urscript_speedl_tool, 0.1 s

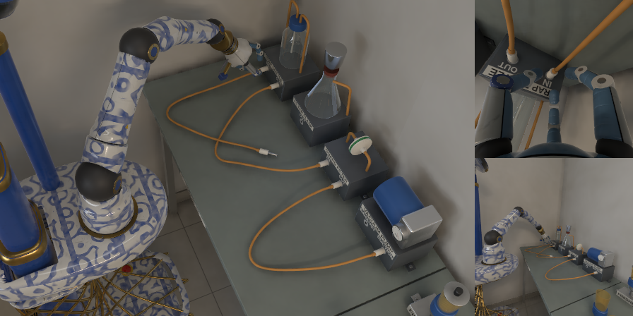R 111 1360 1321, 55 80 25, -38 -3 92, 40, tips 0 -28 146, 25 14 147, -24 14 147. Base. Camera 1440, 3 82 57, 100 -4 0

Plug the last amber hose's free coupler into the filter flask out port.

speedl(in_tool([0.059, -0.175, -0.091, -0.08, 0.55, 0.50]), a=5)
rq_move(187)
set_thumb([0.000, 0.000, 0.000])
set_index([0.000, 0.000, 0.000])
set_middle([0.000, 0.000, 0.000])
set_base([0.000, 0.000, 0.00])
